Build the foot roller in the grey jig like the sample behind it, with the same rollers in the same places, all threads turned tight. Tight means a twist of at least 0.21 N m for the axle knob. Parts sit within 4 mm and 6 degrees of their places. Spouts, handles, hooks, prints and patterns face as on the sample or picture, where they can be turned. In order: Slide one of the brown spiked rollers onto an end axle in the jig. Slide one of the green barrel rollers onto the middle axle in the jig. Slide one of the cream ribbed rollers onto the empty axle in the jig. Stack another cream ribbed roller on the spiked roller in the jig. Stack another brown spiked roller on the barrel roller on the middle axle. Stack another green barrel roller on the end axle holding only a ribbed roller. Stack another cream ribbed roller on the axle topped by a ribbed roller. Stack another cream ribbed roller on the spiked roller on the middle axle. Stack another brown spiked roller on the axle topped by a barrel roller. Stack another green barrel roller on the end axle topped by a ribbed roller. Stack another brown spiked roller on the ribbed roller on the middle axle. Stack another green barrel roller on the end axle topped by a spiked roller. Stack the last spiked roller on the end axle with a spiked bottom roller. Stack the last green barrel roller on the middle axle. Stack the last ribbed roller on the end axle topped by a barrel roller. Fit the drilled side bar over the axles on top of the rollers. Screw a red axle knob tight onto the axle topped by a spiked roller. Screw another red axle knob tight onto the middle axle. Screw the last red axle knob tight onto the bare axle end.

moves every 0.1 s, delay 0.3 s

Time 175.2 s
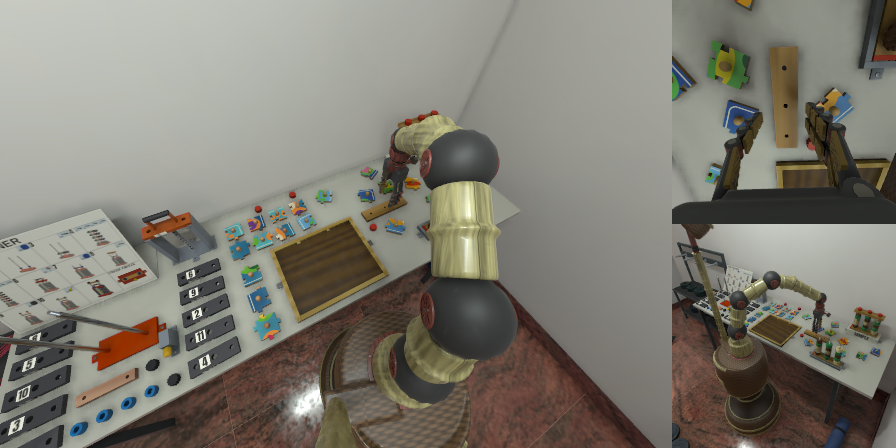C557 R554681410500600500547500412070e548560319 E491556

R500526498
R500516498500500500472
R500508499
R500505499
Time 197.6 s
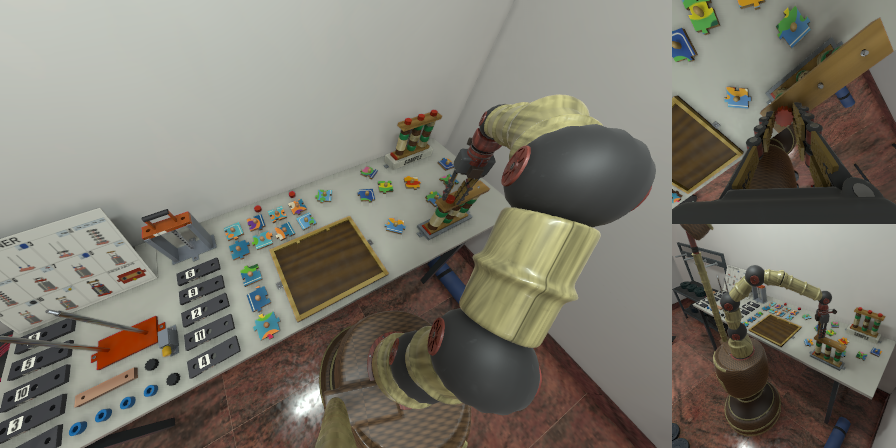C556 R601648381501600500599499485032e561541293 E491556

R499498499500456500500
R499498499500446501500
R499498499500444501500
R500498499500444501500
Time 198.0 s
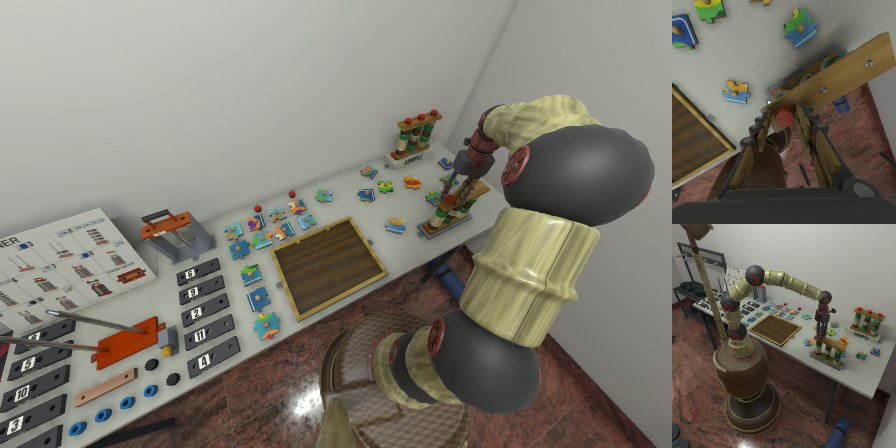C557 R601648381501600500600499503042e561541292 E491556

R499498499500443500500
R499498499500443500500
R499498499500444501500
R499498499500444501500
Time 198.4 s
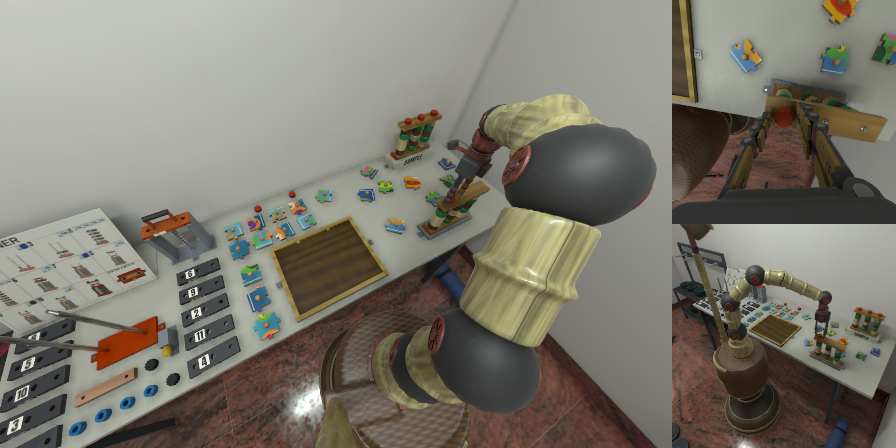C557 R601648381500600500569500573042e561541292 E491556

R499498499500444500500
R499497499500443500500
R499497499500443500500
R500498499500444500500
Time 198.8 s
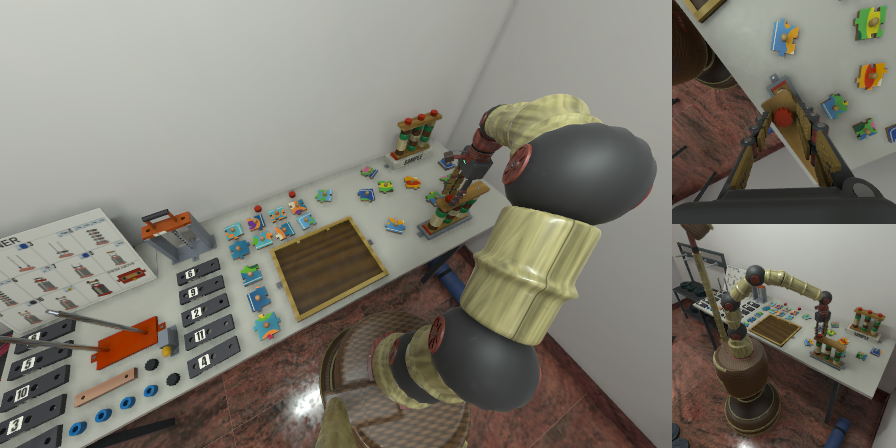C557 R601648381500600500494500600042e561541293 E491556

R499498499499444500500
R499498499499444500500
R499498499500444501500
R500498499500444501500
